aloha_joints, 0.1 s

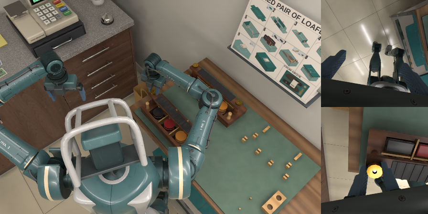R joints 94 27 -87 82 -87 96 -96, 523 -122 158, 0 0 -100, -50 -87 0, 28. L joints 149 48 -117 109 131 -98 54, 356 216 344, 0 0 -100, 0 -100 0, 110. Torso joints 389. Base. Camera -295 -151 1254, 55 0 -83, -1 -100 0
[2.597, 0.840, -2.033, 1.898, 2.286, -1.708, 0.950, 1.00, 1.640, 0.475, -1.510, 1.424, -1.521, 1.673, -1.667, 0.26, 0.389, 0.000, 0.000, 0.000]

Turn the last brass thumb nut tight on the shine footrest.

[2.597, 0.841, -2.034, 1.898, 2.286, -1.708, 0.949, 1.00, 1.642, 0.475, -1.512, 1.428, -1.524, 1.669, -1.386, 0.00, 0.389, 0.000, 0.000, 0.000]
